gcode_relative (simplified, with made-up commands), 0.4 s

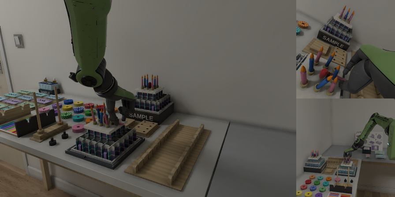R 446 -394 104, 10 6 -99, 97 -22 9, 8, tips 15 30 124, 16 63 125, 7 44 74, -10 40 66. Base. Camera -85 -731 367, 87 39 -29, 41 -91 0

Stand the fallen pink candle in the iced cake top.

G91 G1 X-1.0 Y-2.2 Z-0.4 A-0.4 B-0.3 C1.5 S8.1
